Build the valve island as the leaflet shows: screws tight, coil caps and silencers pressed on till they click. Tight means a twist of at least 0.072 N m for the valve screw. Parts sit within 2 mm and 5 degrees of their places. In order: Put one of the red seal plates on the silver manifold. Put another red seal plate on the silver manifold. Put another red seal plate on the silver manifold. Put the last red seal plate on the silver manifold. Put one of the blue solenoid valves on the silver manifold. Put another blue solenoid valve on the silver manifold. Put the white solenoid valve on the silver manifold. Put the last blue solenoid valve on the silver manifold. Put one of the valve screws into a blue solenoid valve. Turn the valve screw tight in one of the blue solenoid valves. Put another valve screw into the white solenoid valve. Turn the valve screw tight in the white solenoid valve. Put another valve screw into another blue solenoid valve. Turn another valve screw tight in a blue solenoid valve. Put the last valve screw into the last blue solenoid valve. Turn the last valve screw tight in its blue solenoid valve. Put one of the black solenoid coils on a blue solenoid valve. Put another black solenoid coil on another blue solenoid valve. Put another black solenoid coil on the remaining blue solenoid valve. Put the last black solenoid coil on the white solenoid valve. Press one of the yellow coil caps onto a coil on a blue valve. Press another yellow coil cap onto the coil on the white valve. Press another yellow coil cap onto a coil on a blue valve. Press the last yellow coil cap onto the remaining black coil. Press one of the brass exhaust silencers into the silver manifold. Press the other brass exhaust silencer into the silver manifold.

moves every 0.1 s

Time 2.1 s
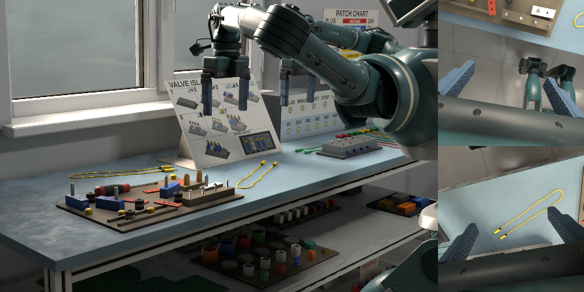C512 R557562695500600500430500428110e620522734 L505556617500600499570500572110e529507546

hold
B501501503
B502503512
B505507525
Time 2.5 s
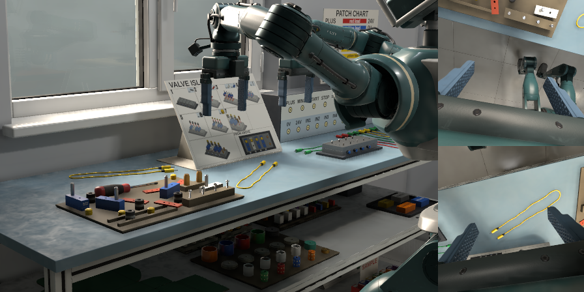C512 R556562694500600500431500427110e617522734 L505556615500600499569500573110e530507544

B507510537
B509513548
B510515557
B511518564
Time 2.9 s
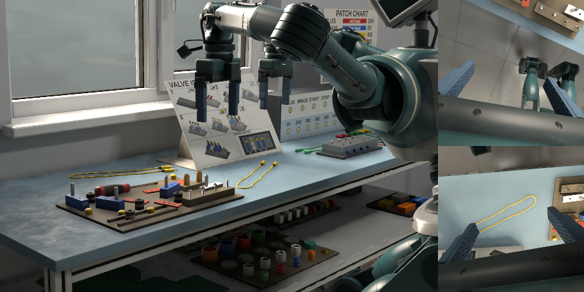C512 R537562678500600500444500417110e595522729 L500556592501600499556500583110e535507529

B512519569
B513520573
B514520575
B513520574
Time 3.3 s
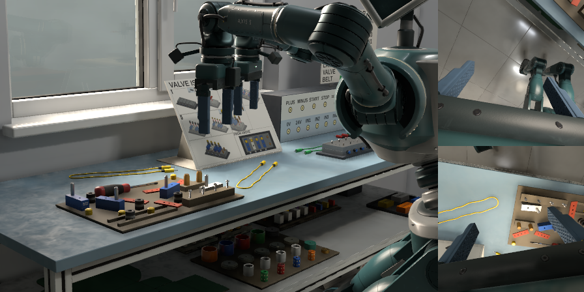C512 R519562656500600500462500408110e562522716 L500556564501600500538500593110e549507507

B512520571
B512518566
B511516560
B509514551
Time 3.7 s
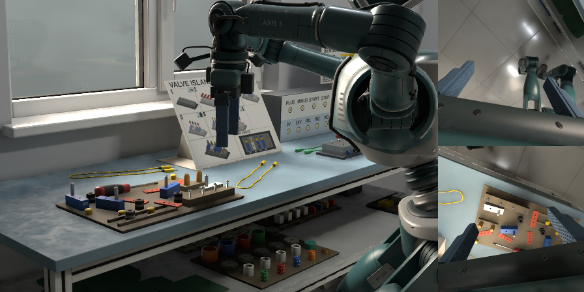C512 R504562627500600500484500401110e535522697 L506557533501600500516500599110e565507490

B507511542
B506508530
B504505518
hold
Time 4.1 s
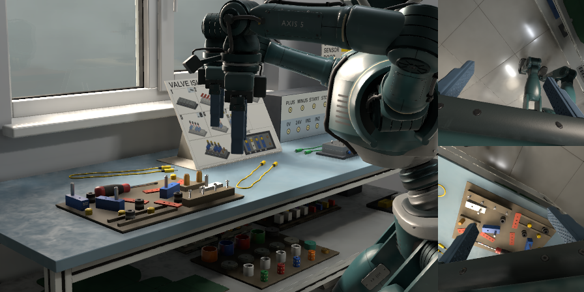C512 R501562615500600500492500400110e524522686 L510557522501600500508500600110e574507483

hold
hold
hold
hold
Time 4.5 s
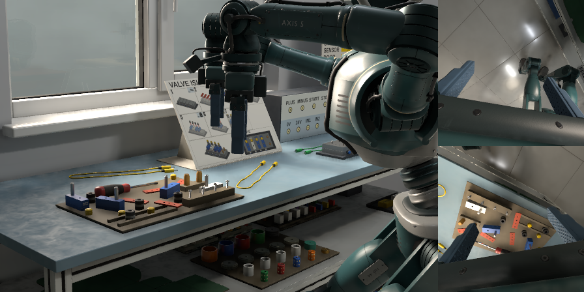C512 R501562616500600500492500400110e524522686 L510557522501600500508500600110e574507483

hold
R499501502500502500493
R494505513500510500500
R489511525500520500477
R485515535500528500500
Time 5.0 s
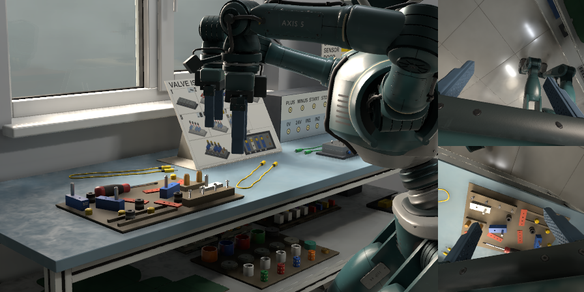C512 R499564620500600500481500402099e525523691 L510557522501600500508500600110e574507483

R482517540500533500472
R481518543500535500500
R482519543500535500472
R481519543500535500500
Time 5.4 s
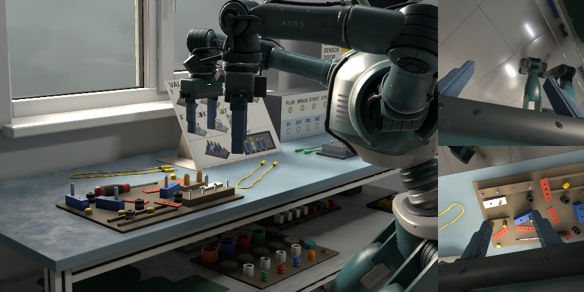C512 R490573640500600500430500428058e530528703 L510556522501600500508500600110e574507483

R481518543500535500476
R481519543500535500500
R482519542500535500500
R482521541501534500500
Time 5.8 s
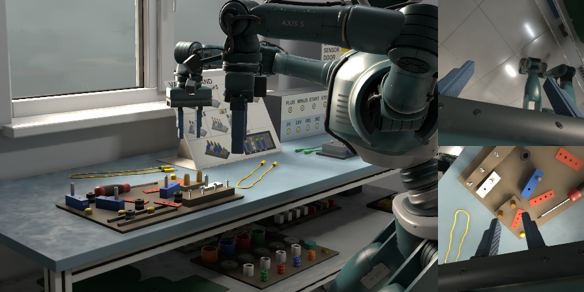C512 R481581658500600499403500475034e534532712 L510556522501600500508500600110e574507483

R483523540501534500500e509507512
R486523531500529501500
R491521522500523501500
R496513511501513500500
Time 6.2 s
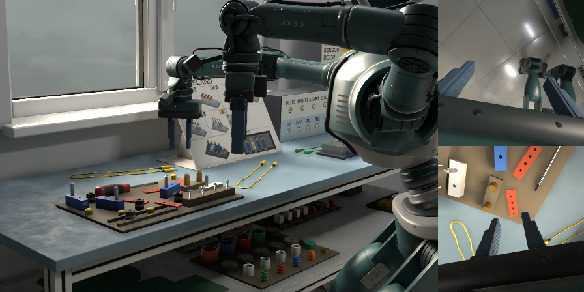C512 R475590671500600500401500516034e537536716 L510556522501600500508500600110e574507483

R498504503
R500500499500500500500
hold
R500501500
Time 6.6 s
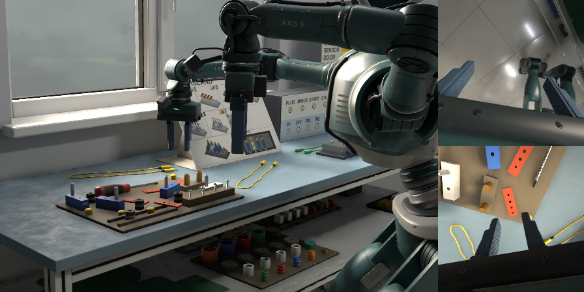C512 R475592673500600500403500524034e537536716 L510556522501600500508500600110e574507483

R501510501
R502522501
R502530501
R501534501
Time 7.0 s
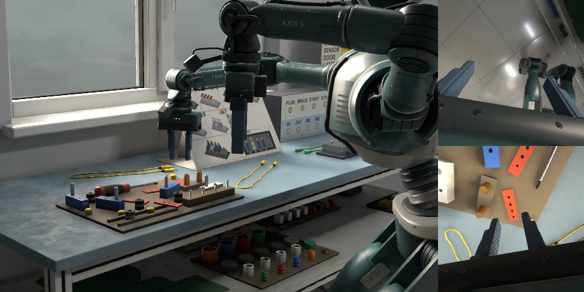C512 R475601673500600500403500523034e537540716 L510556522501600500508500600110e574507483

R501535500
R500532500
R500524500500500501500
R500516500
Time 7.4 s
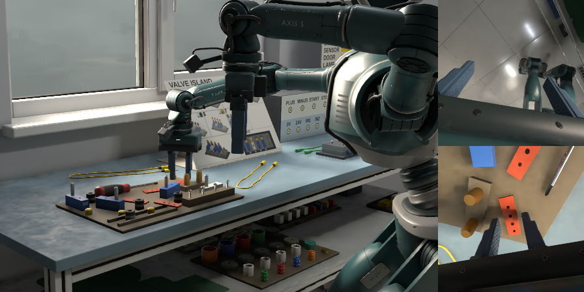C512 R476614673500600500403500523034e537546716 L510556522501600500508500600110e574507483

R500508500
hold
hold
R500499500500500500466
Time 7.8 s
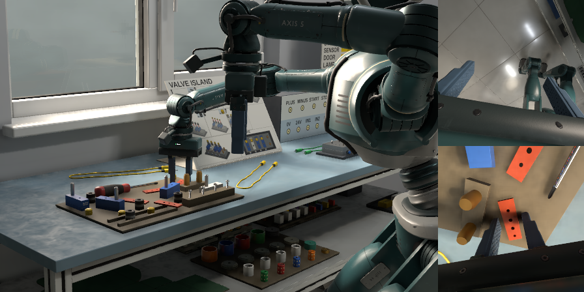C512 R476616673500600500403500523034e537547715 L510556522501600500508500600110e574507483

hold
hold
hold
hold
hold
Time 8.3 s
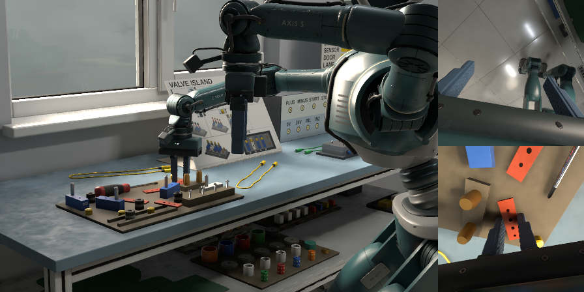C512 R476616673500600500403500523021e537547715 L510556522501600500508500600110e574507483

R500485500
R501467501500501500500
R504452503500505500500
R510447507500509500500e511474511
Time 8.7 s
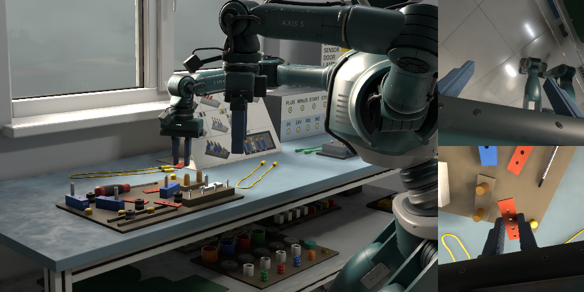C512 R477600675499600500404499528021e538542717 L510557522501600500508500600110e574507483

R526460521500514499500
R542477534500520499500
R550491541499522499500
R552497542499522499500
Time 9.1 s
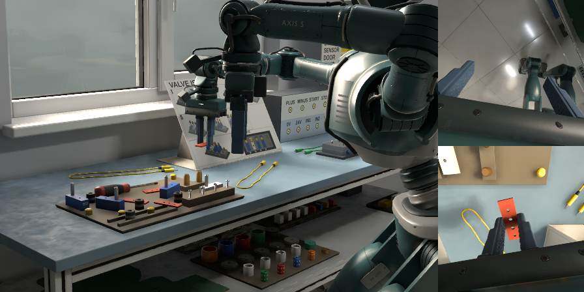C512 R495591690499600500417499555021e554536731 L510556522501600500508500600110e574507483

R552500542500522499500
R552501542500522499500
R552501542500522499500
R552501542500522499500
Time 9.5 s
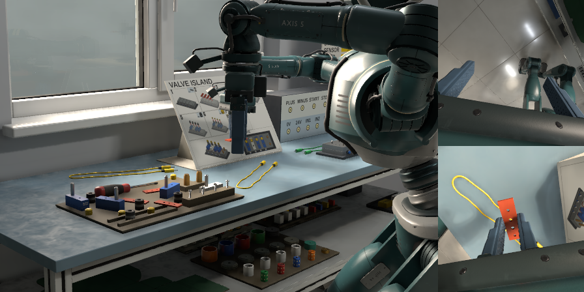C512 R515590706499600500436500577021e581539742 L510556522501600500508500600110e574507483

R552502543500522499500
R552502543500522499500
R552501542500522499500
R553501542500522499500e560511487
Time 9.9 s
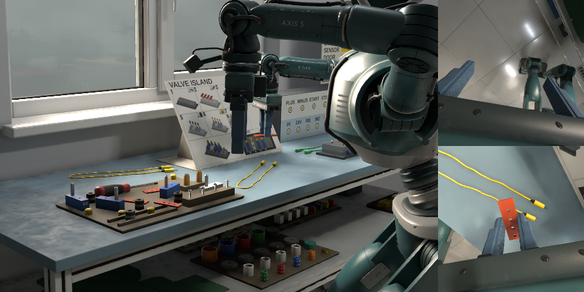C512 R540591728499600500470500595021e611543742 L510557522501600500508500600110e574507483

R552501542500522499500e555514483
R551501542500522499500e550512480
R552501543500522499500e545508478
R552501542500522500500e540501477
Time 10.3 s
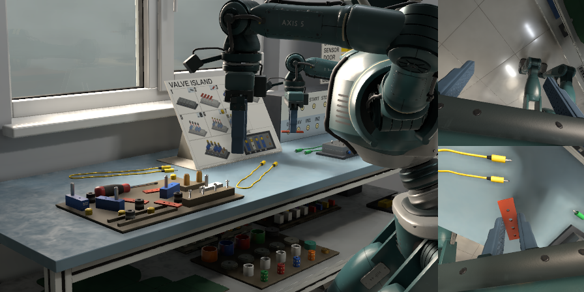C512 R563591747500600499503501600021e633548733 L510557522501600500508500600110e574507483

R552501542500522500500e534494478
R551500542500522499500e527494481
R551500542501522499500e520499484
R551500542501521499500
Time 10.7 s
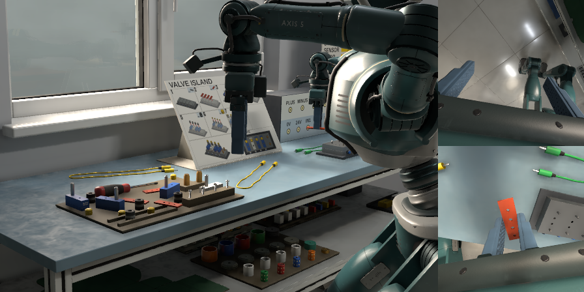C512 R586591766500600500537500593021e646547725 L510556522501600500508500600110e574507483

R551501542500522500500
R549504540500521500500e505499496
R544507536501519499500e502501498
R535509529501516499500e499501501
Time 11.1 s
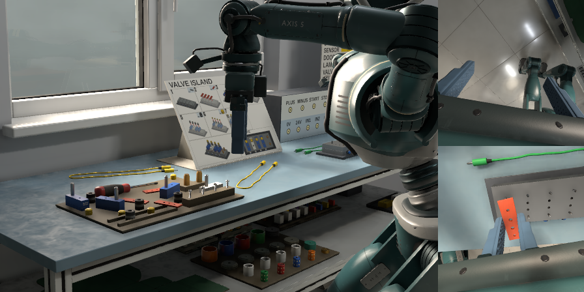C512 R606593783500600499563501577021e649547722 L510556522501600500508500600110e574507483

R521510518501510499500e498501502
R510509509501505499500
R502505504501502500500
R500502501500501500500
